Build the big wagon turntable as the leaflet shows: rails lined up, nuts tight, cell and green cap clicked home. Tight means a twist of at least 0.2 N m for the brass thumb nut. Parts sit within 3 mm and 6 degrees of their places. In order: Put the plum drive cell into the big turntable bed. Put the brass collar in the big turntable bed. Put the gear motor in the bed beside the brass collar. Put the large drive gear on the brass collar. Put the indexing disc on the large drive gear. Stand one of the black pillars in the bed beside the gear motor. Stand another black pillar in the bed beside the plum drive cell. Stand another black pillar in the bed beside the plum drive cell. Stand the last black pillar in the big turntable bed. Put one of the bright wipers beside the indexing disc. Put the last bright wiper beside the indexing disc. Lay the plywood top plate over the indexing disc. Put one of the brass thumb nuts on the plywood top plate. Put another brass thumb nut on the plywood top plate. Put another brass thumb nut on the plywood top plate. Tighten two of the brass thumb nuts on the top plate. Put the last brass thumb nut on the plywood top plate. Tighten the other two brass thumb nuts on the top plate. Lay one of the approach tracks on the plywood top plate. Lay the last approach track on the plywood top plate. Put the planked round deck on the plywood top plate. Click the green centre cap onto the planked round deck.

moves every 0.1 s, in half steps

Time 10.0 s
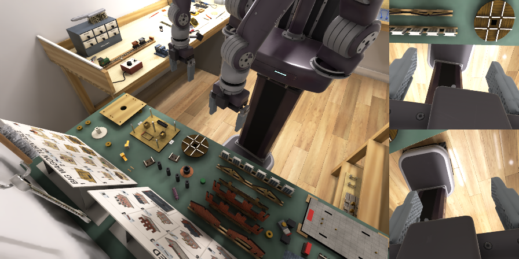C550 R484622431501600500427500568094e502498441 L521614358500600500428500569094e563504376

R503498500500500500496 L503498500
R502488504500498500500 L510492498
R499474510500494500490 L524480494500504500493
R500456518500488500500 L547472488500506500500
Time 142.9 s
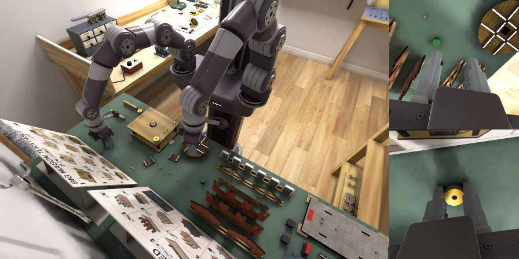C550 R397685381500600501414499551023e432579417 L497643348500600500520500598034e534543388

R503498500
hold
hold
hold
R501478502
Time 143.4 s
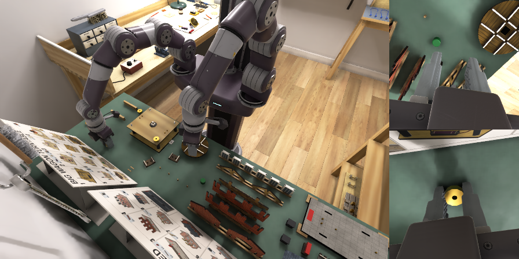C550 R397685381500600501414499551023e432579417 L497643348500600500520500598034e534543388

R501456502
R505434503
R514420504
R537416510
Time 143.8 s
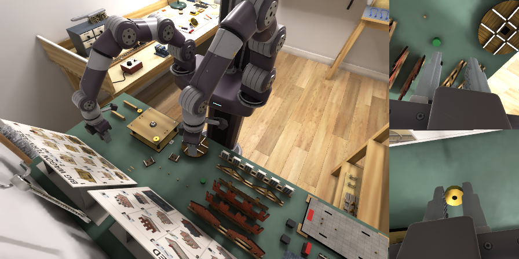C550 R398673382499600500414499551023e436570420 L497643348500600500520500598034e534543388

R561424517
R585448523
R598472527500500497500
R604490530
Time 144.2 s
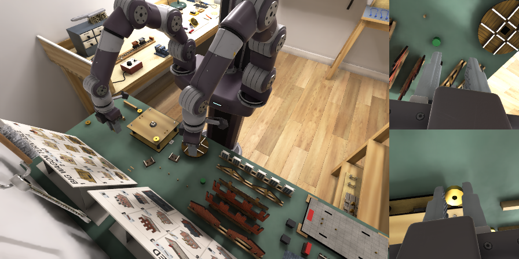C550 R414661386499600500414499551023e447556425 L497643348500600500520500598034e534543388

R607496531
R608498529
R607498531
R608500532
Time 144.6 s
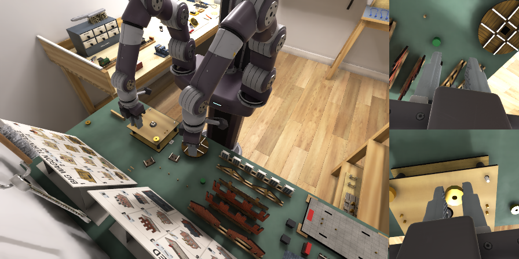C550 R437661393499600500414499551023e459549430 L497643348500600500520500598034e534543388

R609500531
R607498531
R604498530
R597500528
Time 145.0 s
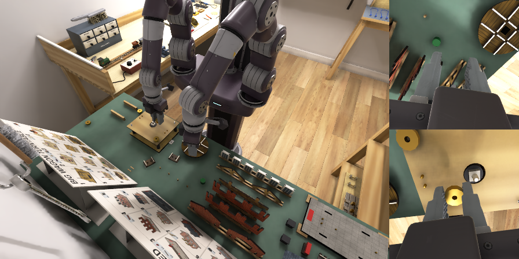C550 R459661399499600500414499551023e471545435 L497643348500600500520500598034e534543388

R583500524
R562498518
R546498514
R525500508
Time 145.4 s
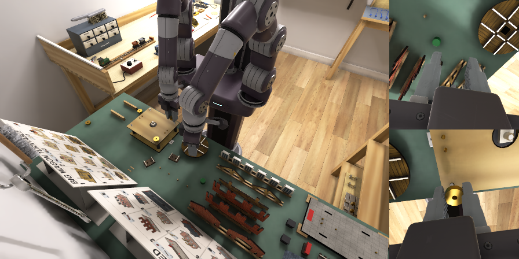C550 R472661403499600500414499551023e477543437 L497643348500600500520500598034e534543388

hold
R503500503
R501498502
R501500502
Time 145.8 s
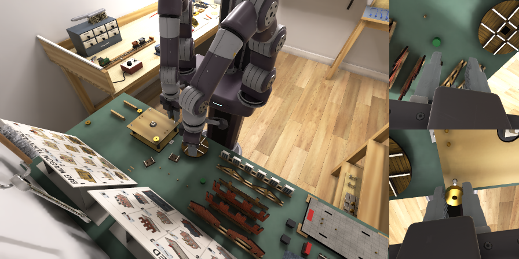C550 R473661404500600500414500551023e478543437 L497643348500600500520500598034e534543388

R501508502
R501518502
R501522502
R501520502
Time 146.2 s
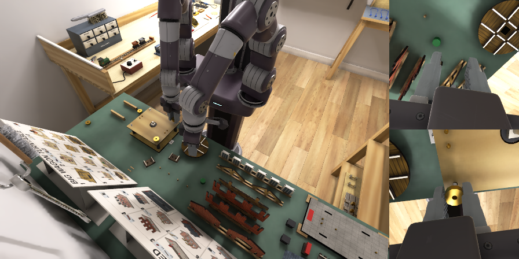C550 R473664404500600501414499551023e477545434 L497643348500600500520500598034e534543388

R500514500
R500510500
R501508502
R501508502
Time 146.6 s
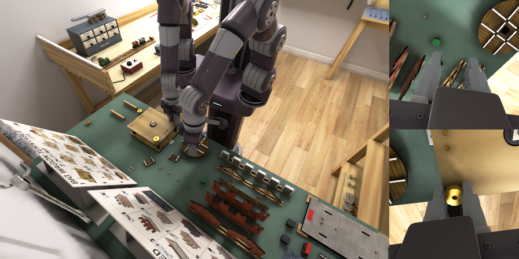C550 R473667404500600500414499551023e477547432 L497642348500600500520500598034e534543388

R501508502
R500506500
hold
hold
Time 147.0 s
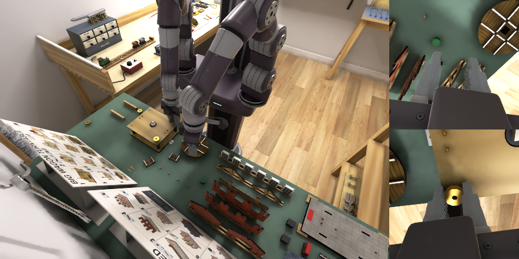C550 R473668404500600500414500551023e477547431 L497642348500600500520500598034e534543388

hold
R502502499500500500513
R502500499
R501498502
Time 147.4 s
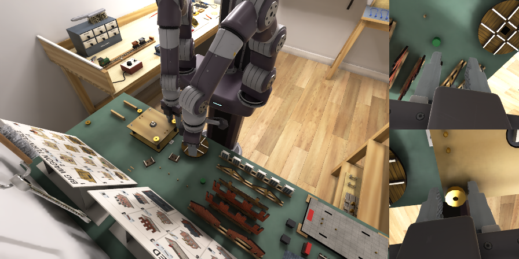C550 R473669403500600501414499551036e477548431 L497643348500600500520500598034e534543388

R500492503 L501498502
R497478505500498500500
R491462511500494500500
R468460524500478500500
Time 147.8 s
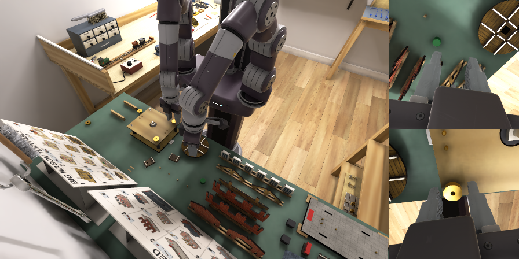C550 R472664404500600500413500549036e477545435 L497643348500600500520500598034e534543388

R443468540500460500503
R422482553500446500500
R410494560501438502500
R405500564501436504500
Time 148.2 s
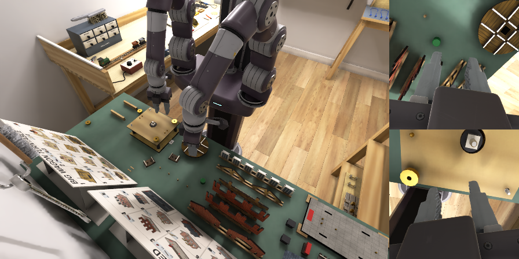C550 R457660414501600500401501515039e470541444 L497643348500600500520500598034e534543388

R403500565501436504500
R405500567503434503500
R405500567503434503504
R405504567501436504500
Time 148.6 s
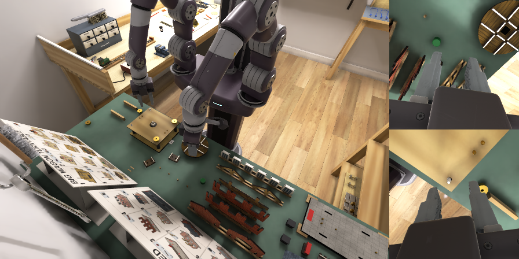C550 R437660427502600499406501467041e461542450 L497643348500600500520500598034e534543388

R411512562502440506500
R436536546504456505500
R467560525503476503500
R486560512503490503500
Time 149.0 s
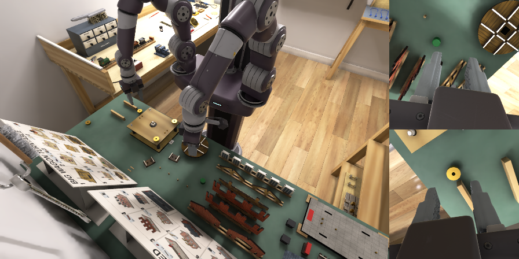C550 R423668436501600499421501439043e449547450 L497643348500600500520500598034e534543388

R495544504
R501522502
hold
hold
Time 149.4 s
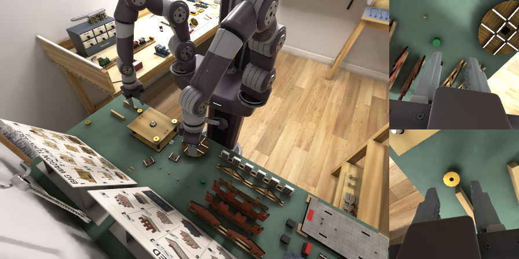C550 R422674437500600500422500438043e444551448 L497643348500600500520500598034e534543388

hold
R504512502500498500500
R507526499500496500500
R507536499498496501500
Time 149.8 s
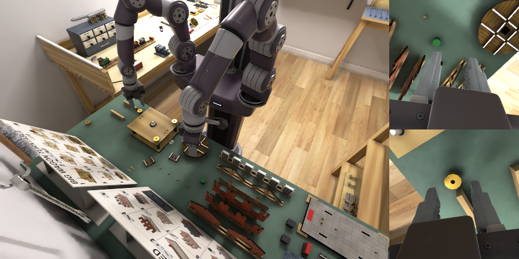C550 R423677436500600500423500437043e443553447 L497643348500600500520500598034e534543388

R507540502
R504536502
R503526500
R503512500
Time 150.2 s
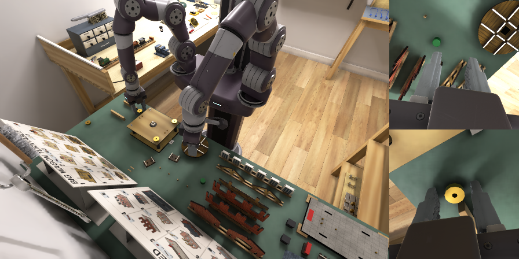C550 R424684436500600500423500436043e438559444 L497643348500600500520500598034e534543388

hold
hold
R501498502500500500470
hold
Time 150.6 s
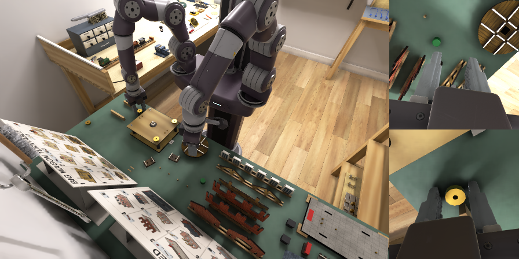C550 R424685436500600500423500436026e438560444 L497643348500600500520500598034e534543388

hold
hold
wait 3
R500480500
R502458499
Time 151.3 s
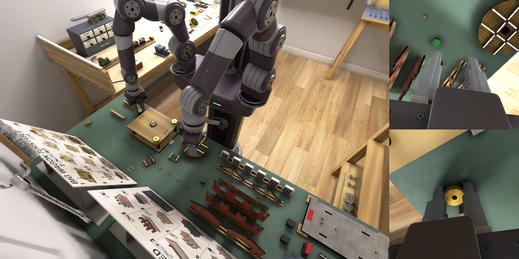C550 R423684436500600500423500436025e439559445 L496643348500600500520500598034e534543388

R506434498500502500500
R513422494500506500500
R533418483502518499500
R551424470500530497500
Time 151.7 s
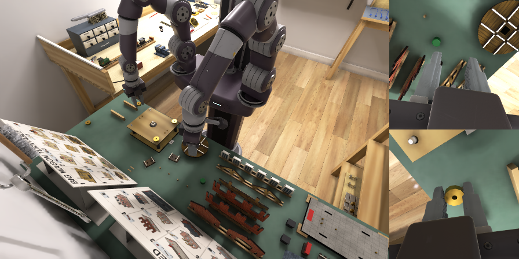C550 R426668435499600500419499441025e451547449 L497643348500600500520500598034e534543388

R560448463499538498500
R563472460499540498500
R553488466500534497500
R539496475499524496500
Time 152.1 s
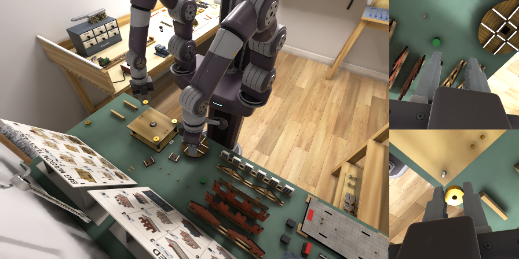C550 R438661427499600501406499465025e462542449 L497643348500600500520500598034e534543388

R521500488497512497500
hold
hold
hold
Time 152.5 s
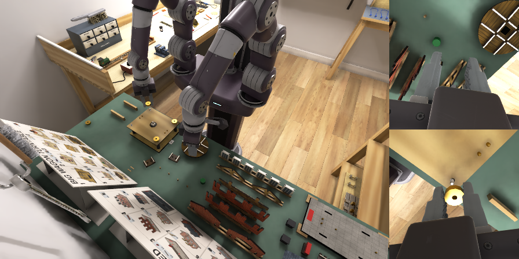C550 R441661426500600500405500470025e463542448 L497643348500600500520500598034e534543388

R503508500
R506518500
R506522500
R506520500500500500500
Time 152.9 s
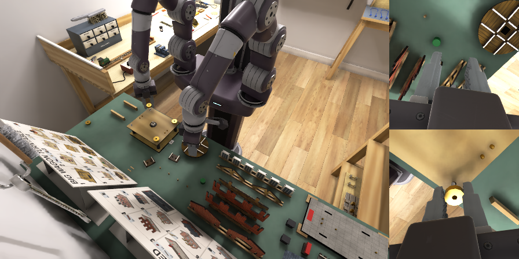C550 R441664425500600500405500470025e461543446 L497643348500600500520500598034e534543388

R504516502
R501510502
R501506502
R501506502
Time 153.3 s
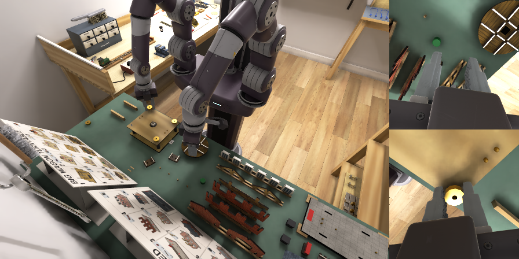C550 R442667425500600500405500470025e459545444 L497643348500600500520500598034e534543388

R501508502
R501506502
hold
R501504502
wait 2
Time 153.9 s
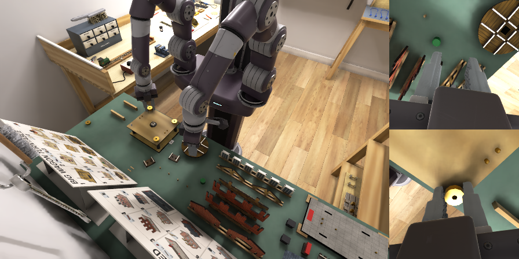C550 R442668425500600500405500470025e458546443 L497643348500600500520500598034e534543388

L485504513500490500500
L467510525500478500503
L446514538500466500500
L433518548500458500500
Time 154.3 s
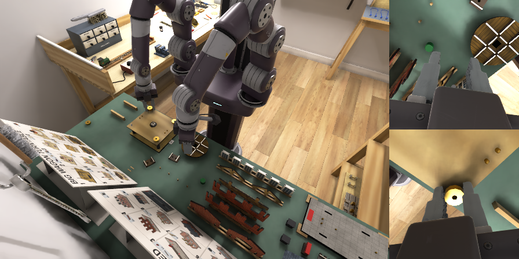C550 R442668425500600500405500470025e459546443 L490645353500600500505500600037e530544388

L423522557500450500500
L414524562500446500500
L411526562500444503500
L414526562500446503503
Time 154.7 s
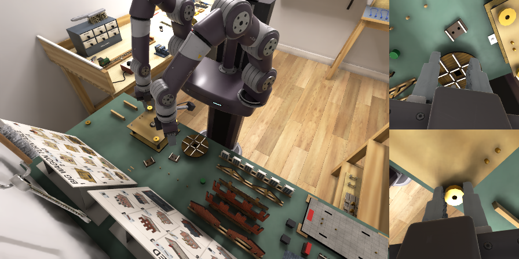C550 R442668425500600500405500470025e459546443 L472650365501600499467501594037e518549391

L423526557501450502500
L433526548501458502500
L450524534500468503500
L468522524500480503500
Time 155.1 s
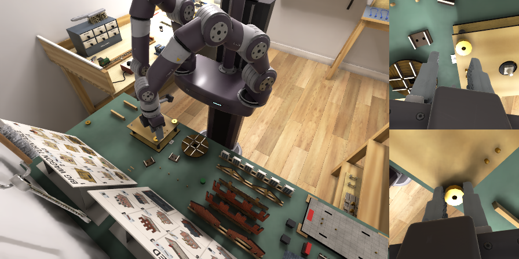C550 R442668425500600500405500470025e459546443 L457656375501600500439501579040e508556395

L486512512500490503500
hold
hold
R501500502500500500510 L500510500
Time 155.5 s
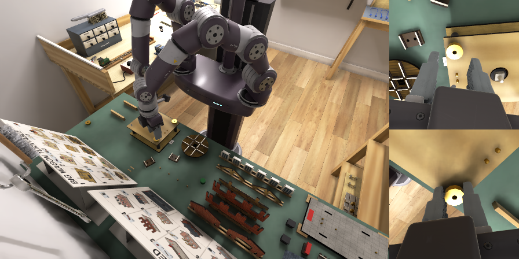C550 R442668425500600500405500470025e459546443 L455658376500600500436500577040e506558395

R501498502 L500522500
L501532502
L503534500501500502500
L503530500
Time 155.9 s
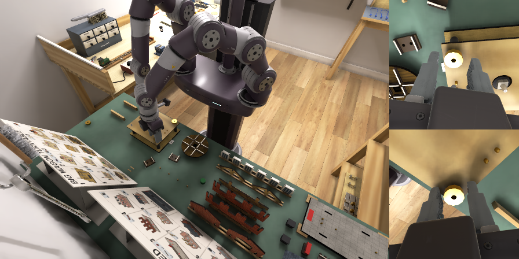C550 R441668426500600500405500470035e459546443 L455664376500600500436500577040e504561394

L503524500
hold
L501502502
hold
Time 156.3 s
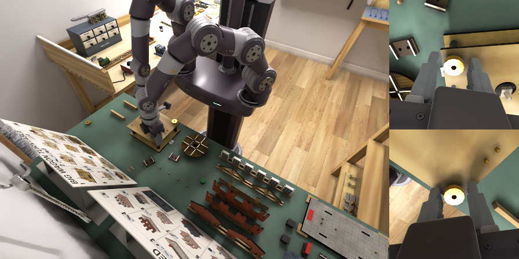C550 R441668426500600500405500470035e459546444 L455667376500600500436500577040e503563394

hold
hold
hold
R503498500
R504498499
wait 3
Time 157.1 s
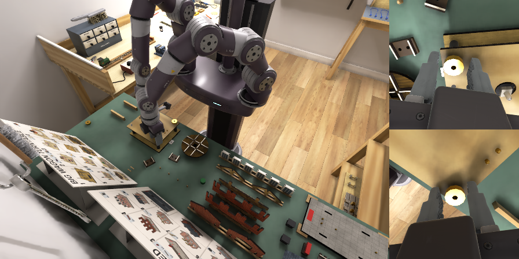C550 R442668425500600500405500470035e459546443 L455667376500600500436500577040e503563394

R512498493 L506498513500500500494
R521498488 L508498522
R514498501 L499498511
R504498517 L489498496
